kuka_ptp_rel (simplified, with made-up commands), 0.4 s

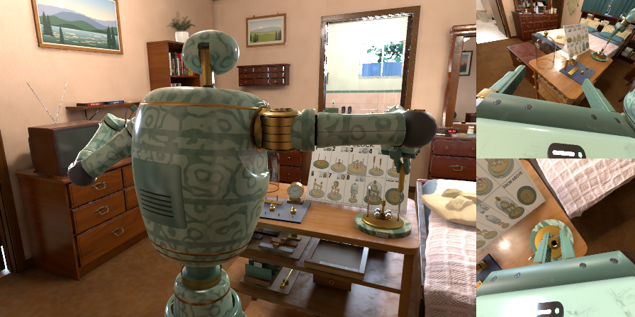R joints 100 69 -94 93 -129 80 19, 571 -459 227, 43 -12 -90, -25 -97 1, 17. L joints -38 35 78 123 -78 91 -85, 277 454 332, 77 -59 -26, -63 -77 -11, 110. Torso joints 319. Base. Camera -656 -623 537, 79 57 -23, 58 -82 -2

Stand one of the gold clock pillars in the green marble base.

R: PTP_REL {A1 -2.23, A2 -0.42, A3 -3.48, A4 -0.52, A5 0.56, A6 -6.60, A7 4.14}
R: GRIP(0.0)
L: PTP_REL {A1 0.02, A2 0.05, A3 0.17, A4 0.08, A5 0.05, A6 0.02, A7 0.16}
SET_torso({t1 -0.9})
